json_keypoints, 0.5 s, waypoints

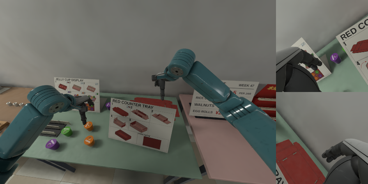R 498 -161 1174, -1 0 -100, 100 -1 -1, 96, tips 15 -12 123, 21 106 124, 4 106 125. L 443 221 1104, 1 0 -100, -100 0 -1, 96, tips 15 12 123, 21 -106 124, 4 -106 125. Base. Camera 119 -9 1490, 77 -7 -64, -9 -100 0
{"right": {"points": [499.3, -161.3, 1294.2, 440.3, -160.5, 1174.7, 556.3, -161.3, 1173.7], "thumb": [15.0, -12.0, 123.1], "index": [21.2, 105.6, 124.3], "middle": [4.0, 106.2, 125.3]}, "left": {"points": [442.1, 221.1, 1223.7, 384.8, 221.1, 1103.4, 500.8, 221.1, 1104.0], "thumb": [15.2, 12.0, 123.1], "index": [21.2, -105.7, 124.2], "middle": [4.1, -106.2, 125.3]}, "base": [0.0, 0.0, 0.000]}

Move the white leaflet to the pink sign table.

{"right": {"points": [557.5, -111.6, 1263.0, 487.4, -93.5, 1158.7, 565.2, -111.8, 1136.3], "thumb": [15.3, 9.2, 124.4], "index": [21.1, 84.5, 125.6], "middle": [4.1, 84.6, 125.3]}, "left": {"points": [442.5, 221.6, 1223.4, 385.1, 221.5, 1103.1, 501.1, 221.6, 1103.7]}}
